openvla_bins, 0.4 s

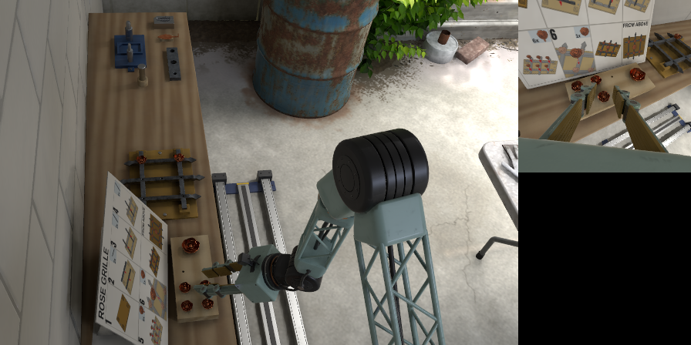R -139 294 1531, -74 21 64, 34 -70 62, 43. Base. Camera 2185, 11 -63 -77

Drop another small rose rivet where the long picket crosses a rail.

127 132 134 128 128 128 63 128 128 128
